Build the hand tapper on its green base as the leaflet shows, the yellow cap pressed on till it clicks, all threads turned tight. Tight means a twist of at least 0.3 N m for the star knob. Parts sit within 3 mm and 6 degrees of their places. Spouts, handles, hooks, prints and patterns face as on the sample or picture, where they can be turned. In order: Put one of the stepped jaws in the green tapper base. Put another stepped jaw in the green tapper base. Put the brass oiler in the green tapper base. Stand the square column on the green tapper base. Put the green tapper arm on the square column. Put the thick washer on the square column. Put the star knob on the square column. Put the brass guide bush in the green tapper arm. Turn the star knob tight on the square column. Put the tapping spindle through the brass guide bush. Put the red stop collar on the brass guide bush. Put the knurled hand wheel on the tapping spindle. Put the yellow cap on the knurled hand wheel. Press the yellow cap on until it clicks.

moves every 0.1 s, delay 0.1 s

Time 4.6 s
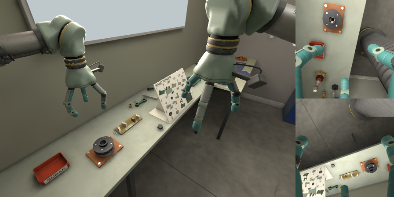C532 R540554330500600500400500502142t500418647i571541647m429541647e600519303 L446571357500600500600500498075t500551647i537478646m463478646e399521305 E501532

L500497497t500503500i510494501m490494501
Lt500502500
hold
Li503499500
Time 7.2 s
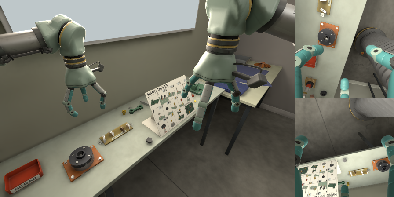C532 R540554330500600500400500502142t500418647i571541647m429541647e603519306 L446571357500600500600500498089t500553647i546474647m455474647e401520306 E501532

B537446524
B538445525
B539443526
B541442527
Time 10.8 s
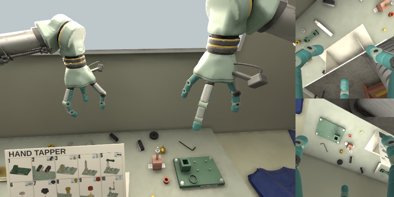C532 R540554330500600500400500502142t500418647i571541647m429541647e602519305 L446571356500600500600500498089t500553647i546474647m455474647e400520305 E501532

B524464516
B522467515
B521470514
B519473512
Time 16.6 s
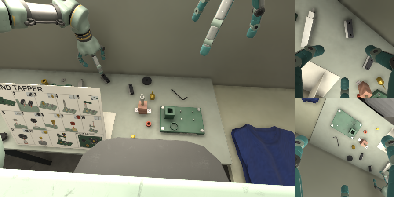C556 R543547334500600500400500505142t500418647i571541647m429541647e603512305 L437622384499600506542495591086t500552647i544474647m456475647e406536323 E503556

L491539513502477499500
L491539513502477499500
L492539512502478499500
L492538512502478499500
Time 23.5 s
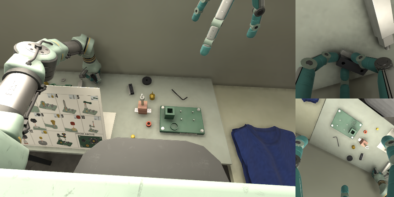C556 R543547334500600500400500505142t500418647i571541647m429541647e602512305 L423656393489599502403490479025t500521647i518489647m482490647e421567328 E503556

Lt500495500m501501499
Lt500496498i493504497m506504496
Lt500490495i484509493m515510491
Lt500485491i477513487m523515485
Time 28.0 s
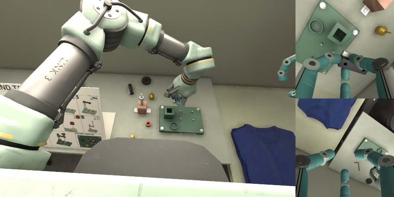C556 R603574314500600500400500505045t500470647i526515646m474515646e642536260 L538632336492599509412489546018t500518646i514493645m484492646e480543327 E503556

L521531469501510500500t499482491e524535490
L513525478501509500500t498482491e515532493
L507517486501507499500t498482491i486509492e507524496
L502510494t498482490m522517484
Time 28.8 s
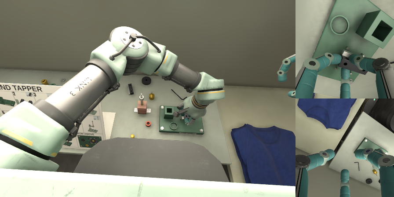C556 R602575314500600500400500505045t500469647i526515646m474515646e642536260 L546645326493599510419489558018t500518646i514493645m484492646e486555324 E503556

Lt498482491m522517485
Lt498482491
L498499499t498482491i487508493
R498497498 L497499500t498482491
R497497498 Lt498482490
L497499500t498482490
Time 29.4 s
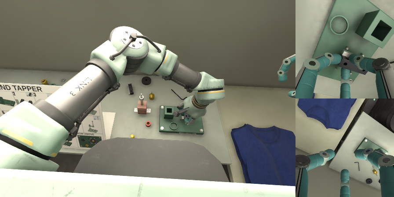C556 R602574314500600500400500505045t500469647i526515646m474515646e642536260 L545645326493599510419488558018t500518646i514493645m484492646e486555325 E503556

Lt498482490
Lt498482491
Lt498482491m521517485
Lt498482491
L502498499t498482491
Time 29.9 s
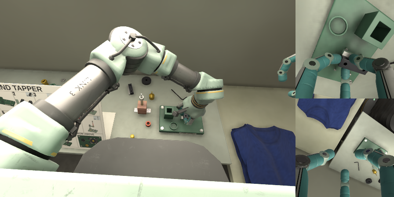C556 R602574314500600500400500505045t500469647i526515646m474515646e642536261 L545646326493599510419488558018t500518646i514493645m484492646e486555325 E503556

L511499498502500500500t498482490m522517484e510510494
L521500496t498482490e518515489
L529500494503500500500t498482490i487508493e522522485
L528501495503500500500t498482491m521517485e519532484
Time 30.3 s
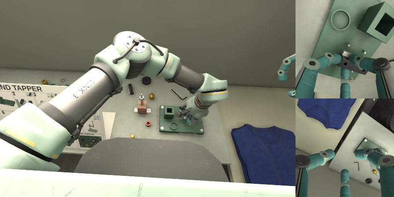C556 R602574314500600500400500505045t500469647i526515646m474515646e642536260 L551646326493599512419487558018t500518646i514493645m484492646e490559322 E503556

L519502496t498482491e510529488
L508503498t498482491e503521493
L501502499t498482490m521518484
L498502499t498482490
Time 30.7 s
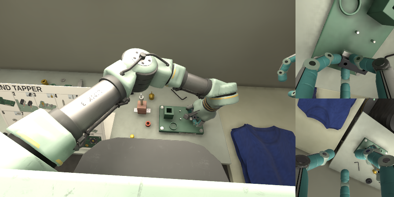C556 R602574314500600500400500505045t500469647i526515646m474515646e641536261 L556647325493599514419486557018t500518646i514493645m484492646e492567319 E503556

L498502499t498482490
L499503498t498482491
Lt498482491m521517485
Lt498483491m520517486
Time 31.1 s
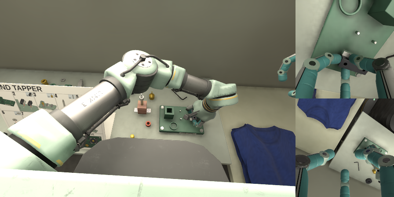C556 R602574314500600500400500505045t500469647i526515646m474515646e641536261 L556649325493599514419486557018t500518646i514493645m484492646e493568319 E503556

Lt498482491m521518485
Lt498482490m521518484
Lt498482490
Lt498482491
L499499499t498482491m520518485
L499502499t498482491i488507493
L499504499t498482490e499509497
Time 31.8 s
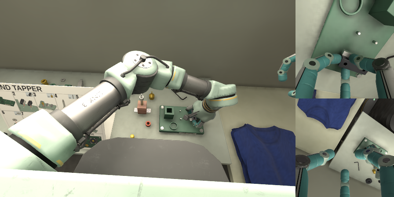C556 R602574314500600500400500505045t500469647i526515646m474515646e641536261 L556649325493599514419486557018t500518646i514493645m484493646e493568319 E503556

L498505499t498484492i489507494m520515487
L498503499t499493497i495503498m509508495
Lt500501500i501500500m499500500
Lt500502500i501499500m498499500
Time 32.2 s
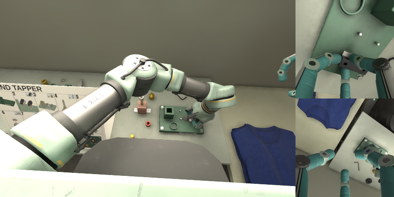C556 R602574314500600500400500505045t500469647i526515646m474515646e641536261 L556651325493599514419486557019t500519646i514493646m484492646e492570319 E503556

Lt500502500i502498500m498499500
Lt500503500i503498500m497499500
Lt500510500i510494501m491495500
Lt500509500m491494500
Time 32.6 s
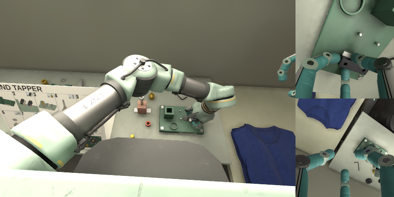C556 R602574314500600500400500505045t500469647i526515646m474515646e641536261 L556651325493599514419486557029t500524646i518490646m479490647e492570319 E503556

Lt500506500m494495500
hold
Li502499500m500499500
Li501499500
hold
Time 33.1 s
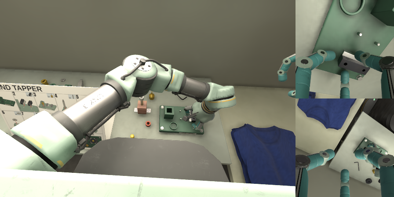C556 R602574314500600500400500505045t500469647i526515646m474515646e641536261 L556651325493599514419486557044t500530646i526485647m474485647e492570319 E503556

hold
L495489502t500506500i505497500m495497500
L490480508500501500500t500508500i507496500m494496500
L479470520499507500500
L468468530497513501500
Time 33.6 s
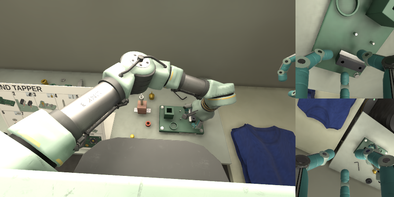C556 R602574314500600500400500505045t500469647i526515646m474515646e641536261 L553646328493599514420486559056t500537647i531482647m469482647e489567321 E503556

L459468539496519502500i501499500
L455470542496521503500
L454471544496522503500
L454473543496522503500
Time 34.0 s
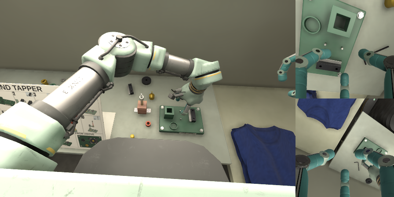C556 R602574314500600500400500505045t500469647i526515646m474515646e642536261 L540636341493599511436487576059t500538647i532481647m468481647e476557329 E503556

L452477542496521502500
L449482540495521502500
L445490539495521502500
L443496537496522502500
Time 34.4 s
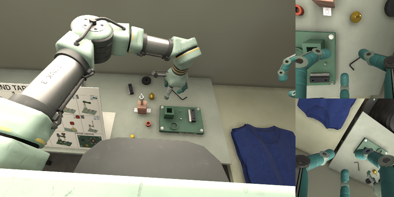C556 R602574314500600500400500505045t500469647i526515646m474515646e642536260 L523630355493600507457491590059t500538647i532481647m468481647e462551333 E503556

L441505533496522502500
L440511529496522501500
L439517526496522501500
L439520523496522501500
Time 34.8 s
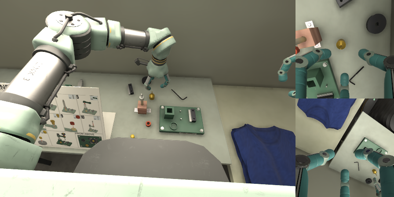C556 R602574314500600500400500505045t500469647i526515646m474515646e642536260 L504633366493600504481495598059t500538647i532481647m468481647e448551334 E503556

L440523522496522501500
L442524521496522501500
L449524519496522500500
L458522514496522500500
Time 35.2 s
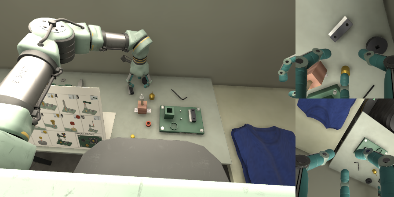C556 R603574314500600500400500505045t500469647i526515646m474515646e642536260 L485641374493600501506500600059t500538647i532481647m468481647e437555333 E503556

L472519509497519500500
L483515504498514500500
L493509501499509500500
hold
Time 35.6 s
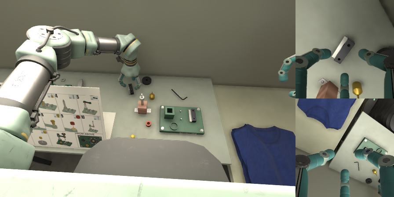C556 R603574314500600500400500505045t500469647i526515646m474515646e642536260 L478648376493600498525503597059t500538647i532481647m468481647e435559333 E503556

hold
hold
hold
L500510499
L500520499
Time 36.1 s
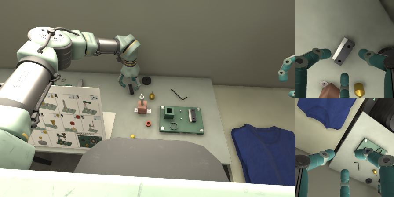C556 R603574314500600500400500505045t500469647i526515646m474515646e642536260 L478648377493600499526503596059t500538647i532481647m468481647e435560333 E503556

L500525499
L499520499500499500500
L499511499
hold
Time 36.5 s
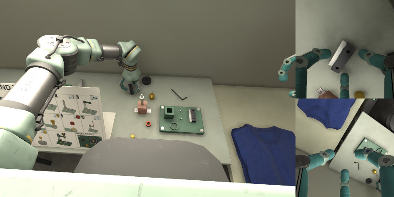C556 R603574314500600500400500505045t500469647i526515646m474515646e642536260 L478656377493600498526504597059t500538647i532481647m468481647e437565332 E503556

hold
Lt500496500i496502500m504502500
Lt500495500i495503500m504503500
Lt500495500m504503500
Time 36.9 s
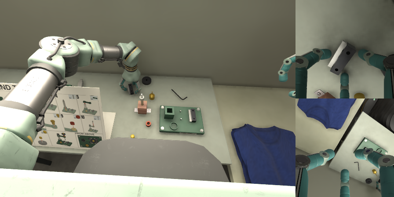C556 R603574314500600500400500505045t500469647i526515646m474515646e642536260 L478656377493600498525503597053t500535646i530483647m470482647e438565332 E503556

Lt500495500i495503500m504503500
Lt500495500i495503500m505503500
Lt500495500
Lt500495500i495503500m505502500
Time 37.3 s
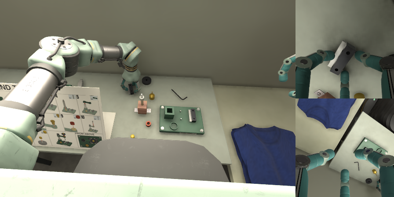C556 R603574314500600500400500505045t500469647i526515646m474515646e642536260 L478656377493600498525504597041t500529646i524486647m475486647e438565332 E503556

Lt500495500i495503500m505502500
Lt500495500m505503500
Lt500495500i499500500m504503500
Lt500495500m500501500
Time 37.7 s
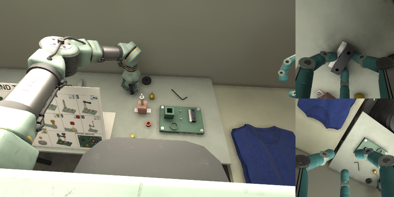C556 R603574314500600500400500505045t500469647i526515646m474515646e642536260 L478656377493600498525503597032t500523647i521487647m479488647e438565332 E503556

Lt500495500
Lt500499499i498502499m501500499
Lt500494497i489507495m510505496
Lt500488494i481512490m519510491
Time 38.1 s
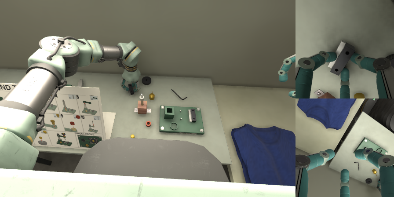C556 R603574314500600500400500505045t500469647i526515646m474515646e642536260 L478656377493600498525504597029t500521646i521487647m481490646e438565332 E503556

Lt500482491i475515486m524513487
Lm518509490
Lt500488494i476515486m514502494
Li478517487m511495497
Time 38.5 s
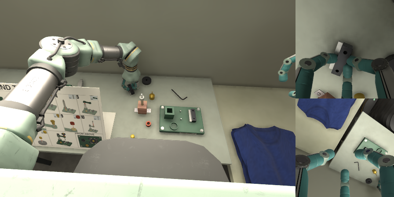C556 R603574314500600500400500505045t500469647i526515646m474515646e642536260 L478656377493600498525504597013t500512643i518486646m491502640e438565332 E503556

Lt500491496i479518487m511493498
Li480519487m512493497
hold
Li480520486m512492496
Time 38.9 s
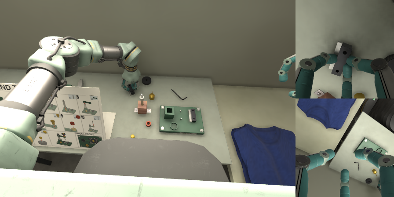C556 R603574314500600500400500505045t500469647i526515646m474515646e642536260 L478656377493600498525504597013t500512643i518487646m491501641e438565332 E503556

L499497499i480521485m512491496
L499493499m512490496
L499488499
L499483499i478520485m512489498
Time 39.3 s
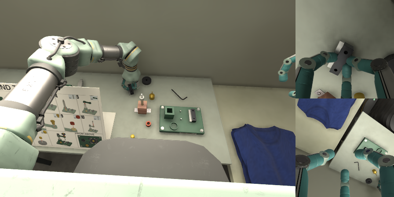C556 R603574314500600500400500505045t500469647i526515646m474515646e642536260 L478655377493600498525504597013t500512643i521489646m492499641e437565332 E503556

L499483498t500491495i475514486m511503493
R499498498
hold
hold
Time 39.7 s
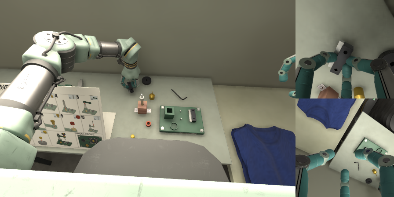C556 R603574314500600500400500505045t500469647i526515646m474515646e642536260 L478651377493600498525503597012t500512643i519486647m492502641e436562332 E503556

L499497499i479517487m512499494
hold
hold
Li480518487
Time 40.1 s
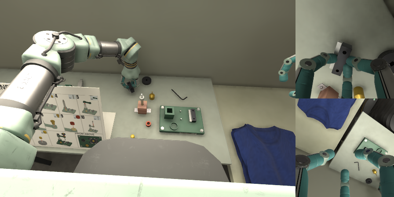C556 R603574314500600500400500505045t500469647i526515646m474515646e642536260 L478651377493600498525504597012t500512643i518486646m492502640e436562332 E503556

hold
L499498498i480519487m513498495
hold
hold
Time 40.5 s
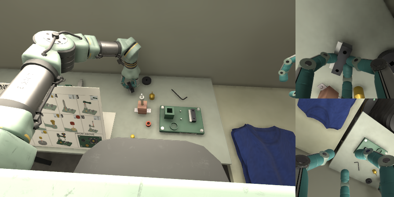C556 R603574314500600500400500505045t500469647i526515646m474515646e642536260 L478651376493600498525503597012t500512643i519487647m492502641e436562332 E503556

hold
L499504499498500501500i481519487m512496495
L500509500496500502500
L500512499
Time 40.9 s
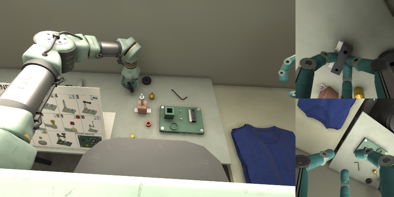C556 R603574314500600500400500505045t500469647i526515646m474515646e642536260 L478652377492600496525505597012t500512643i520488647m492502641e438563333 E503556

L500510499t500492495i481518487m510496495
L499507498
L499504498t500494496i484512491m507497497
Lt500498499i494504498m503499500
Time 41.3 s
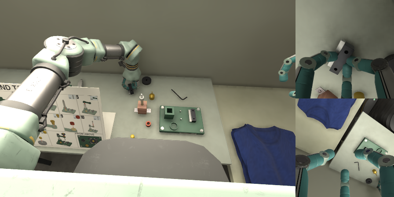C556 R603574314500600500400500505045t500469647i526515646m474515646e642536260 L478656377491599495525507596013t500512643i521489647m493501640e440566332 E503556

Lt500501500i500499500m499500500
Lt500502500i502499500m498499500
Lt500503500i502499499m497498500
Lt500504501i503499500m496497501
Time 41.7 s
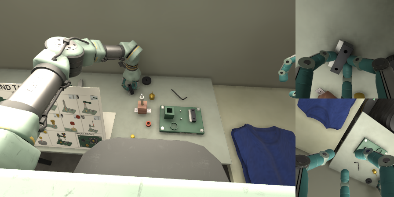C556 R603574314500600500400500505045t500469647i526515646m474515646e642536260 L478656377491599495525507596017t500515643i523487647m491501640e441566332 E503556

Lt500509502i504498500m490491504
Lt500509503i502498500m489490505
Lt500507502i499500500m491490504
Lt500504501i497501499m494494502
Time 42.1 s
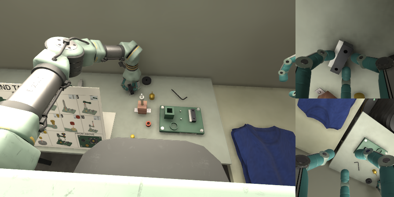C556 R603574314500600500400500505045t500469647i526515646m474515646e642536260 L478656377491599495525507596034t500524646i526485647m481491645e441566332 E503556

L499499498500500501500i497501500m497496502
L500500497499499504500m498498501
L501501495499498507500t500497501i497502500m502500501
L502501495499498507500i495503500m504502500
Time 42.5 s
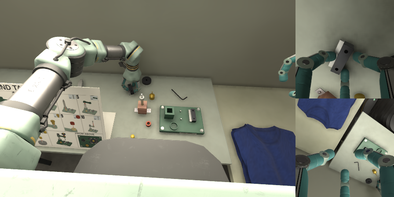C556 R603574314500600500400500505045t500469647i526515646m474515646e642536260 L478656376488599494524509597035t500525646i523487647m478488647e443566332 E503556

Lt500496500m504502500
Lt500494500i495502500m505502500
Lt500494500i500499500m505502500
L498499498t500495500m506502500
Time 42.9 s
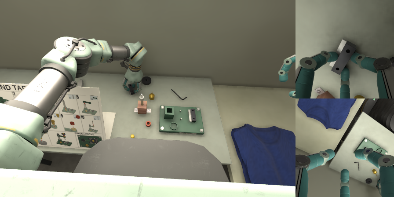C556 R603574314500600500400500505045t500469647i526515646m474515646e642536260 L479657376484598493523510597027t500520647i521488647m481490647e446566332 E503556

Lt500501499m506503499
Lm506503499
Lm506503499
Lt500501500
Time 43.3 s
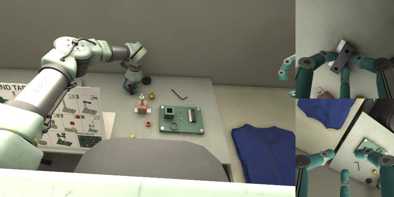C556 R603574314500600500400500505045t500469647i526515646m474515646e642536260 L479657376484598493523510597025t500520646i522487647m486493647e446566332 E503556

Lm506502499
Lt500501500m506502499
Lm506502499
Lt500495498i491505496m508504495
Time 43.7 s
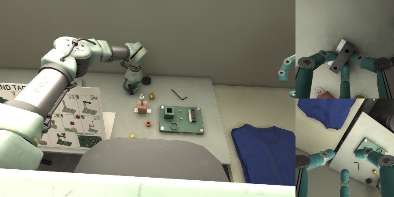C556 R603574314500600500400500505045t500469647i526515646m474515646e642536260 L479657376484598493523510597024t500521646i523487647m489495647e446566332 E503556

Lt500488495i483509492m515507490
Lt500484493i476513488m520510486
hold
Lm517504490
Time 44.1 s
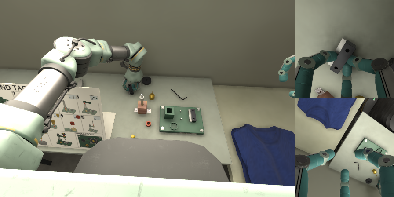C556 R603574314500600500400500505045t500469647i526515646m474515646e642536260 L479657376484598493523510597013t500512643i521489646m493502643e446566332 E503556

hold
Li479513489
Lm517502491
hold
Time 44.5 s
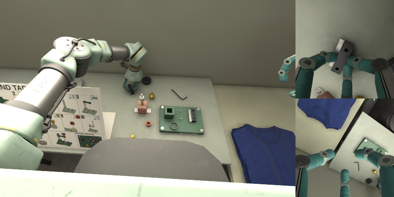C556 R603574314500600500400500505045t500469647i526515646m474515646e642536260 L479657376484598493523510597013t500512643i521488646m493503643e446566332 E503556

Lm517501491
hold
Li480514489
L499496498
L499490498
